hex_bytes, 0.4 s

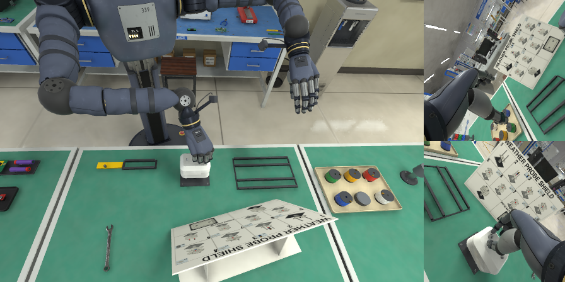R 16 609 377, 0 100 0, 56 0 -83, 7, tips 15 31 125, 16 62 126, 6 44 75, -10 40 66, -21 39 60. L 302 416 478, 27 90 -33, 15 30 94, 92, tips 15 6 124, 21 -101 125, 4 -100 126, -12 -101 122, -27 -97 106. Camera 763, 6 80 59, 100 -8 0

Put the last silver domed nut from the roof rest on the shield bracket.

6566AA6F57D67EA7FFE198008008008008008008008008008008008008008008008008018008008008000CD800800800800800800800800800800800800800800800
